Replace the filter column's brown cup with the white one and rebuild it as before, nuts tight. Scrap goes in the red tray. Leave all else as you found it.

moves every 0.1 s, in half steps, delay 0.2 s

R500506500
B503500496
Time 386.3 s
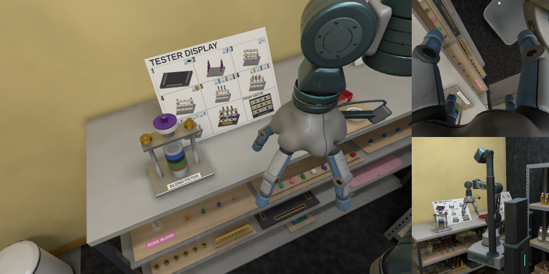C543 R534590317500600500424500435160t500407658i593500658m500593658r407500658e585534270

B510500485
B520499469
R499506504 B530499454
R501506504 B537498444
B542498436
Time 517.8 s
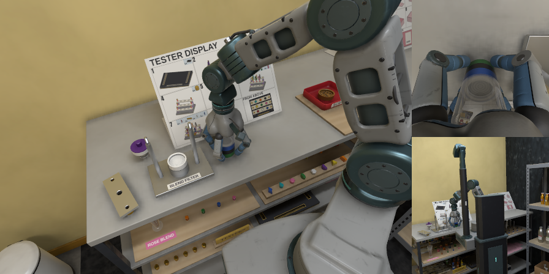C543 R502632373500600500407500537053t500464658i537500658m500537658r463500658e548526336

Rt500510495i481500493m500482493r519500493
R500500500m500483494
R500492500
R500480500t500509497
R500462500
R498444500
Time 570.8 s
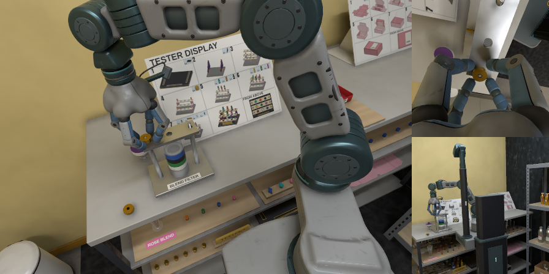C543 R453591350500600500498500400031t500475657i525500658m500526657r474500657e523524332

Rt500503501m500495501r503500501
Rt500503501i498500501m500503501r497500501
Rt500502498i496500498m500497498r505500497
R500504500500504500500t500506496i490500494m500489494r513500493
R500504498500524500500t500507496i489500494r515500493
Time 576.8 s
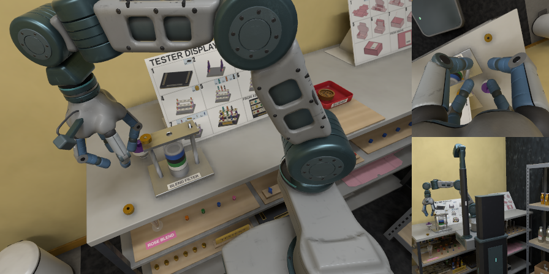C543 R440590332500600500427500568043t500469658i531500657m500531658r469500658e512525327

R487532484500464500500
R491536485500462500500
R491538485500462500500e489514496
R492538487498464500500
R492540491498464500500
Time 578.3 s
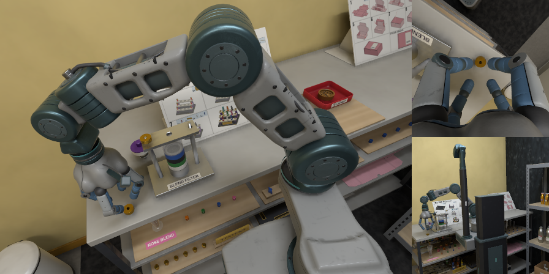C543 R434619324500600500403500475043t500469658i531500657m500531658r469500658e503533325

hold
hold
hold
R500512500
R500524500
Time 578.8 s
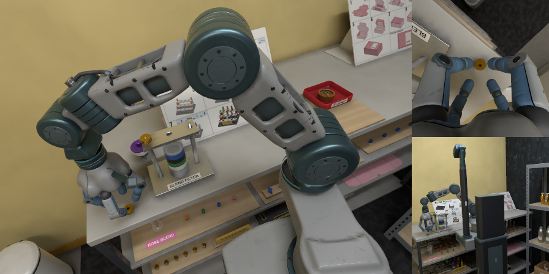C543 R434621324500600500404500471043t500469658i531500657m500531658r469500658e502533325

R500540502
R500550502t500502499m500499499r501500499
R500542500t500505498i495500498m500494498r506500498
R500528498t500501500i501500500m500499500r501500500
R500514500t500502499i496500499m500496499r504500499
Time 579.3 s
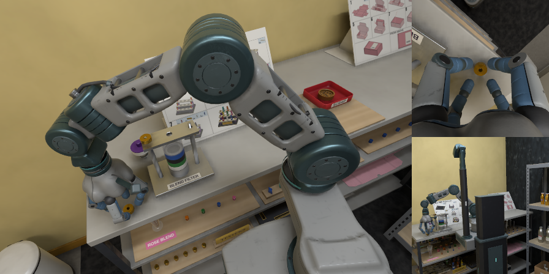C543 R434630324500600500404500471041t500470657i531500657m500531657r469500657e499536325

Rt500505499i492500498m500493498r507500498
Rt500499501i500500501m500501501r499500501
Rt500503501i498500501m500498501r502500501
Rt500509501i492500502m500492502r508500502
Rt500501500i499500500m500499500r501500500
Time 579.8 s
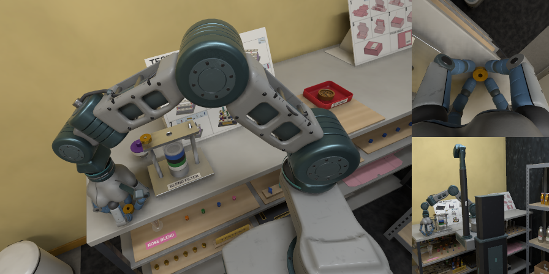C543 R434632324500600500404500471033t500473657i526500656m500526656r474500656e499536325

Rt500505498i493500497m500492497r507500497
Rt500507496i490500495m500489494r511500494
Ri489500495m500488495
R502500500t500505498i492500497m500492497r508500497
R502490500t500504499i494500498m500494498r506500498
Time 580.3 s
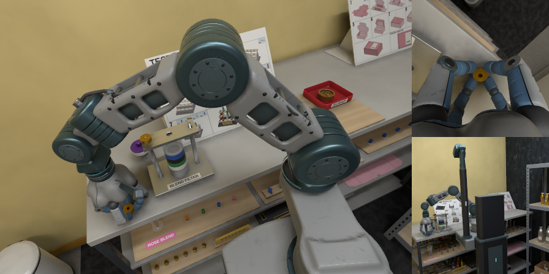C543 R434632324500600500404500471023t500479657i521500656m500521656r479500656e499536325

R500478500500498500500
R500462500500490500500m500493497
R500448500500480500500t500504498
R505434503500470500500
R507426505500466500500
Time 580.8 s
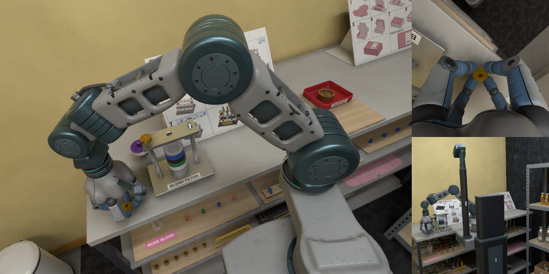C543 R434626324500600500406500467024t500479657i522500657m500522657r479500657e502534325

R510424509500464500500t500505497i492500496m500491496r508500496
R512426510500462500500t500506498i491500496m500490496r510500496
R516430513500462500500t500506497i490500495m500489495r510500495
R521436515500462498500i490500496
R524440520500464498500m500490495
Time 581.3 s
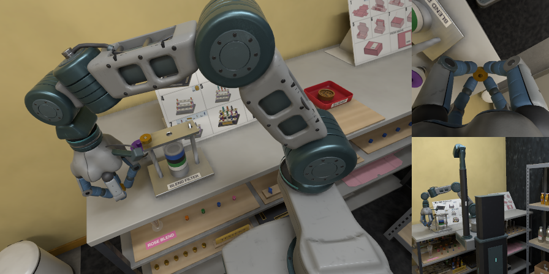C543 R436606326499600500421499438023t500479657i521500656m500521657r479500656e509528326

R526446524500464500500
R533454529500462500500
R540458532502462500500
R545466537502464500500
R551472540500464500500
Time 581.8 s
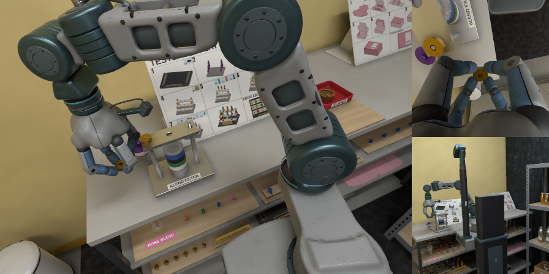C543 R444591332499600500447499415023t500479656i521500657m500521656r479500656e517524328

R559480547500462498500
R564488552500462498500
R566494554500464500500
R568496555500464500500
R569498557500462500500
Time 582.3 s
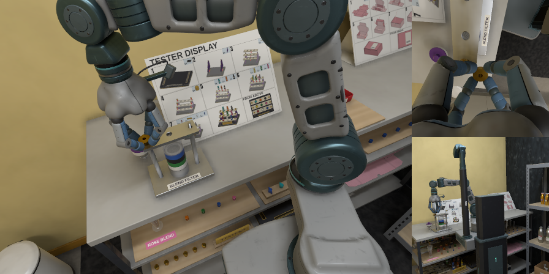C543 R459585344500600500479500402023t500479656i521500657m500521656r479500656e532521330

R566502554500462500500
R559504549502466500500
R549506540502470498500
R533510527500478498500
R517512515500486500500
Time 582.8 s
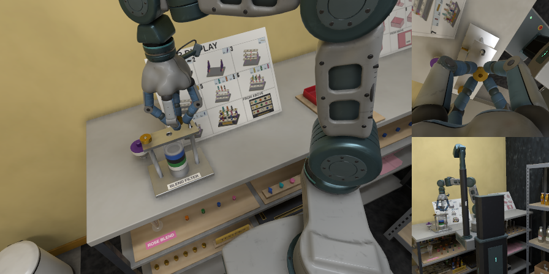C543 R476584358499600500512500401023t500479656i521500657m500521656r479500656e544520330

R507508507t500504498i492500496m500492496r507500497
R502504500t500503499i493500497m500494497r505500498
hold
Rr506500498
Ri494500497
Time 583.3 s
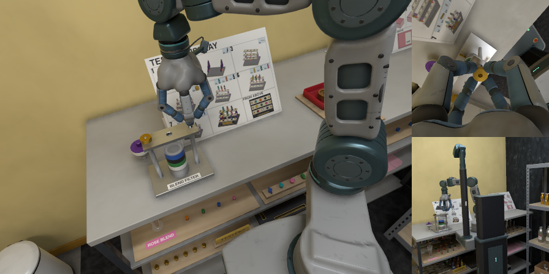C543 R480586361500600500521500402024t500478656i521500656m500521656r479500656e545519330

R500506500
R500512500
R500514500
R500512498
R500512500
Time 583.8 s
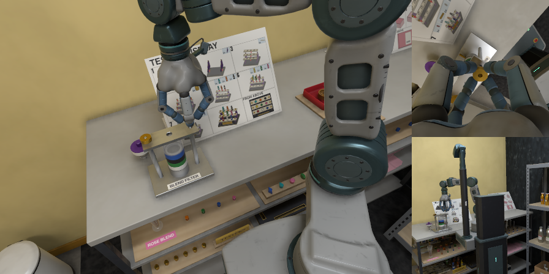C543 R480587361500600500521500402024t500478657i521500656m500521656r478500657e545520330

R502514500
R502514500
R502512500
R502510500t500505498i492500497m500492497r509500496
Rt500506498i491500496m500491496r510500495
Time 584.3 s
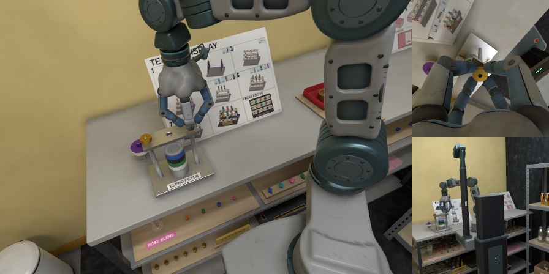C543 R479590361500600500521500402024t500478657i521500656m500521656r478500657e545520331

Ri491500496m500490496r511500495
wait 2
R502504500500528498500
R502504500500562498500
R504502501500590500500
R504502501500606500500
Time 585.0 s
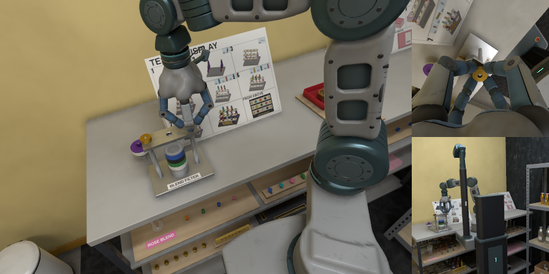C543 R479591361500600500507500400023t500478657i521500656m500521656r479500657e545520331

R502502500500612500500
R502502500500614500500e502504502
R504502499500616500500
R504502499498616500500
R502502502498614500500
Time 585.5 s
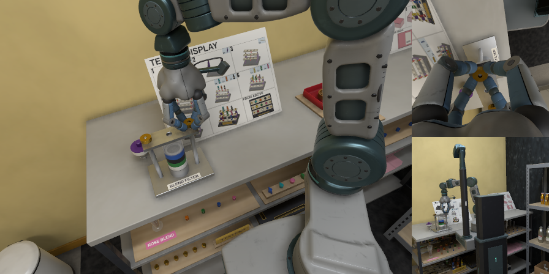C543 R479591361500600501422500438023t500479657i520500656m500521657r478500657e545520331

R504502501500614500500
R504502501500614500500
R502502502498614500500m499489495
R504502501498614500500
R504502499500614500500
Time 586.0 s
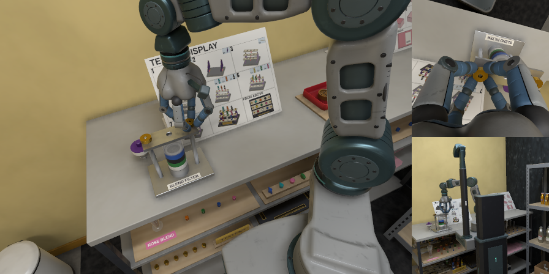C543 R479591361500600501407500536023t500479657i521500656m500521657r479500657e545520331

R504502499500614498500
R504502499500614500500
R504502499500614500500
R504500499500614500500
R504500501498614500500e503506504
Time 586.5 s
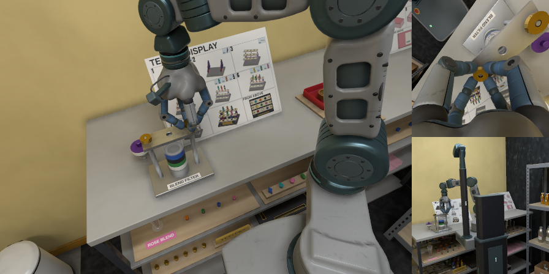C543 R479591361500600501484499599022t500479657i521500656m500521657r479500656e545519330

R504500499500612500500
R504500499500598500500
R502502500500578500500t500504498i492500497m499493497r507500497
R502500500500546500500t500501499i497500499m500498499r502500499
Rt500499500i501500500m500501500r499500500
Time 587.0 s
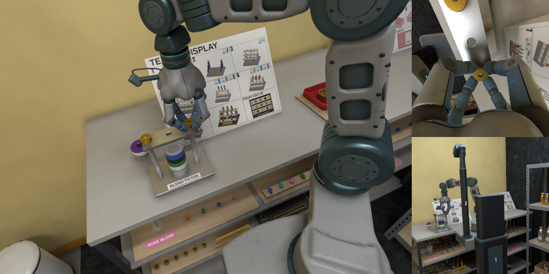C543 R479591361500600500572500569022t500479657i522500656m500520656r480500656e545520331

Rt500497500i503500500m500504500r497500500
Rt500496500i504500500m500505500r495500500
Rr496500500
Rt500498500m500503500r497500500
R500502500t500498500i502500500m500503500r497500500
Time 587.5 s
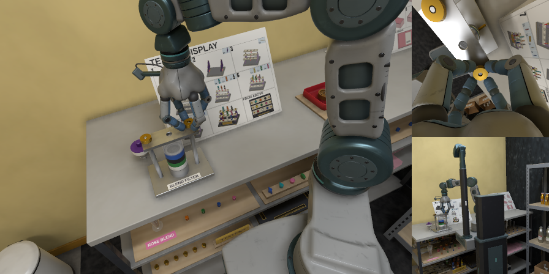C543 R480591361500600500581500559031t500474657i525500657m500524657r476500656e545520331

Rm500502501r498500501
Rm500502501r498500501
Ri501500501
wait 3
R500502500500496500500
R500500500500474500500
R500498500500446500500
R500500500500418500500
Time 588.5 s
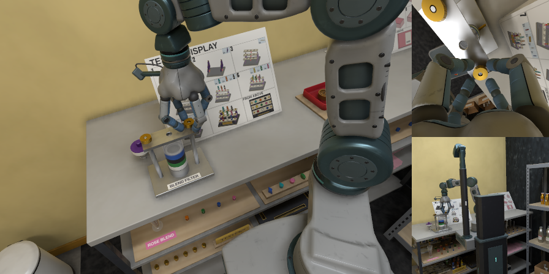C543 R480591361500600500579500562037t500472657i528500658m500528657r472500657e545520331

R500502500500398500500
R500502500500390500500
R500502500500386500500
R500502500500386500500
R500502500500386500500
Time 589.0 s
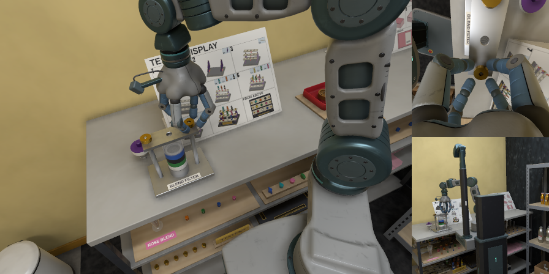C543 R480590361500600500507500600037t500472657i528500658m500528657r472500657e545519330

R500502500500386500500
R500502500500386500500
R500502500500388498500
R502502500500388498500
R500504500500386500500
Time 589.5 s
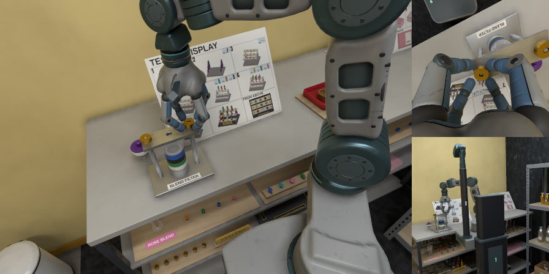C543 R480590361500600500417500555037t500472657i528500658m500528657r472500657e545519331

R500502500500386500500
R500502500500388500500
R500502500500388500500
R502502500500386500500
R502502500500386500500
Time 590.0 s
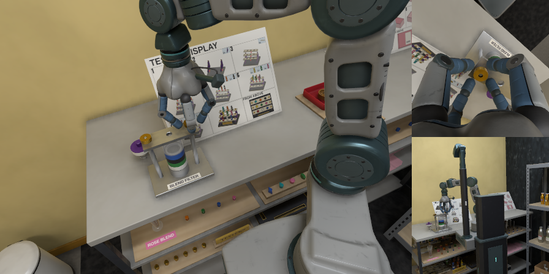C543 R479590361500600500410500457037t500472657i528500658m500528657r472500657e545519331

R500504500500386500500
R500504500502386500500
R500502500502386500500e502508500
R500502498500390500500t500505501i493500500m500494500r506500500
R502504500500408500500t500511501i489500500m500489500r511500500
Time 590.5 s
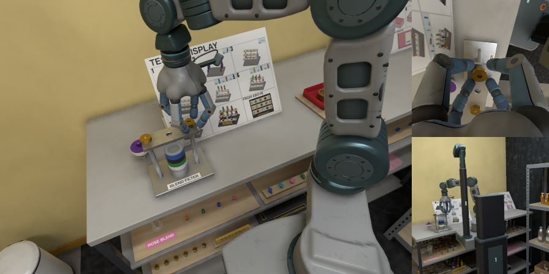C543 R480590361500600500493500400037t500472657i528500658m500528657r472500657e545520331

R498506500500430500500t500501500i496500499m500496499r503500499
R500504500500462500500t500501498i495500497m500495497r506500497
R502504500500492500500t500504496i492500495m500492495r510500494
R500502500500524500500t500504497i493500496m500493496r509500495
R500502500500554500500
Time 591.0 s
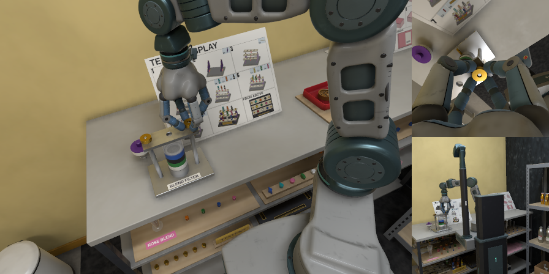C543 R480591361500600500553500415025t500477657i520500656m500521656r477500657e545520331

R500500500500582502500t500501499i497500498m500497498r506500497
R500500500500602502500t500502499i496500498m500496498r507500497
R500500502500612500500t500503499i494500498m500494498r508500497
R502500502500614500500t500504499i493500497m500493497r510500496
R502500502500614500500
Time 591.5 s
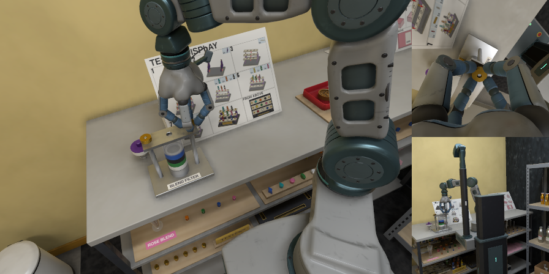C543 R479591360500600500490500401024t500477656i520500656m500520655r478500656e545520331

R502502502500614500500
R502502502500614500500
R502500502500614500500
R504500501498614500500
R504502501498614500500
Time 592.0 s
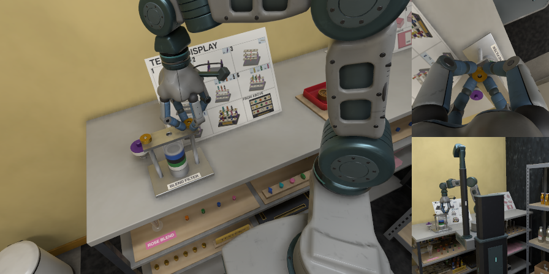C543 R479591360500600501409500459023t500478656i520500656m500520656r478500656e545519330

R504502501500614500500
R504502501500616498500
R506500501500616500500e502508502
R506500501500614500500
R506502499500614500500
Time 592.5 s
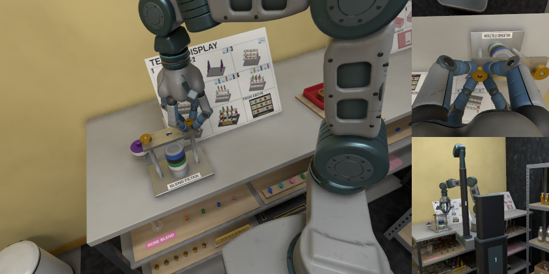C543 R479591361500600500419500558023t500478656i520500656m500520656r478500656e545520331

R504502499498614500500i491501496m500491496
R504502499498614500500t500502499r508501496
R504502499500612500500i490501495m500492496r508501496
R504502499500614500500i490501496r507501497
R504502497500610500500i490501496r507501497
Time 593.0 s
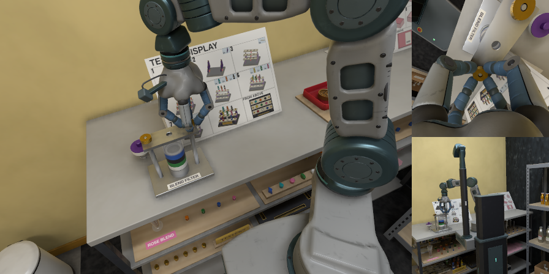C543 R479591361500600500509500600023t500478656i521500656m500520656r479500656e545520331

R504502497500594500500i491501496r507501497
R504502499500570498500i493501497m500495498r506501498
R504502499500540500500t500501500i498500499m500498499r502500499
Rt500499500i501500500m500501500r499500500
Rt500497500i503500500m500503500r497500500
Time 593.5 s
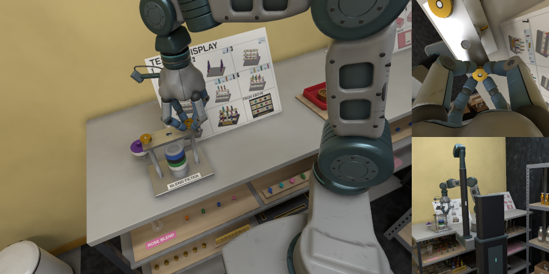C543 R479591361500600500579500561023t500478656i521500656m500520655r479500656e545519331

R502502500
hold
hold
hold
hold
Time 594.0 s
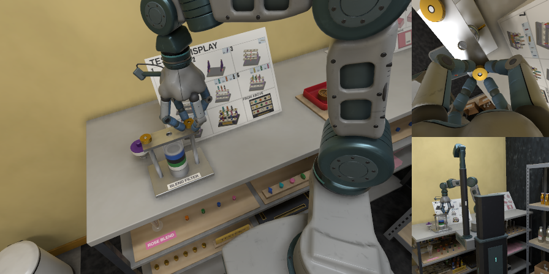C543 R480591361500600500581500559029t500475656i524500656m500523656r476500656e545519330

R500502498500494500500i502500500m500501500r498500500
R500500498500472500500t500499500m500502500
R500498500500446500500t500498501i503500501m500503501r497500501
R500498502500420498500t500498501m500504502
R500500500500398498500t500498501i502500501r498500501
R500502500500388500500
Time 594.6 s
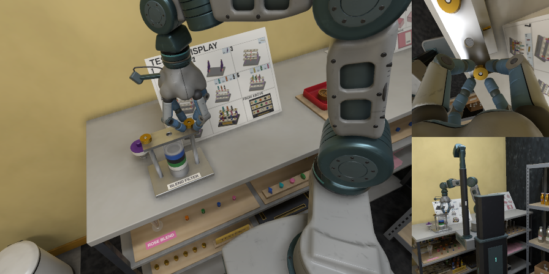C543 R480590361500600500554500584034t500473657i527500657m500526656r473500657e545519331

R500502500500386500500
R500502500500388500500m500501500r499500500
R500504500500388500500
R500502500500386500500
R500502500500386500500
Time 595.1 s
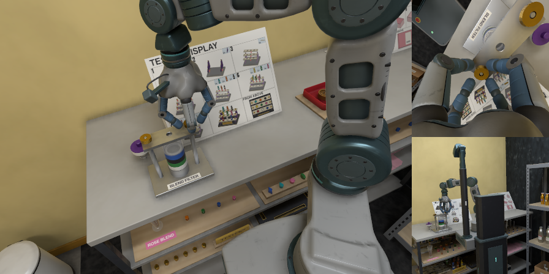C543 R480591361500600500456500590037t500472657i528500657m500528657r472500657e545519330

R500502500500386498500
R500502500500386498500
R500502500500386500500
R500502500500388500500
R502502500500388500500
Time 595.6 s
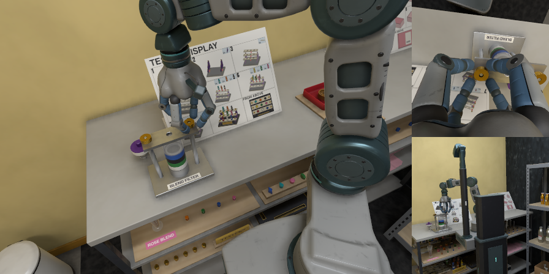C543 R480590361500600500400500507037t500472657i528500657m500528657r472500657e545519331

R500502500500386500500
R500502500500386500500
R500502500500386500500e500508502
R500502500500386500500
R502502500500388502500
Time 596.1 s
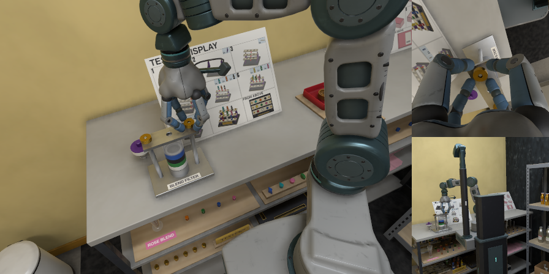C543 R480590361500600500444500417037t500472657i528500657m500528657r472500657e545520331

R500504498500388500500
R500504498502390500500t500505500i494500500m500494500r506500500
R500504500500406500500t500503500i498500500m500498500r502500500
R500504500500430500500t500504499i493500498m500494498r507500498
R498504502500462500500t500505500i495500500m500495500r505500500
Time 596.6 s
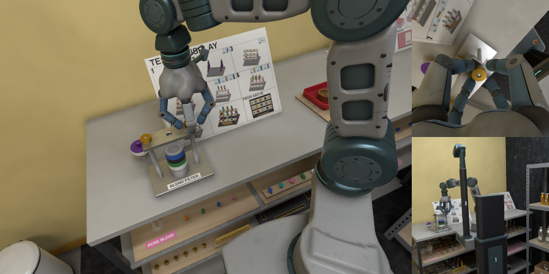C543 R480591361500600500538500407031t500475657i525500658m500525657r475500657e545520331

R500502500500492500500r501500500
R502502500500524500500t500498501i497500501m500497501r498500501
R502504500500554500500t500501499i499500499m500500499r502500499
R500504500500582500500t500505497i495500497m500496497r508500497
R500502500500602500500t500509496i491500495m500491495r513500495
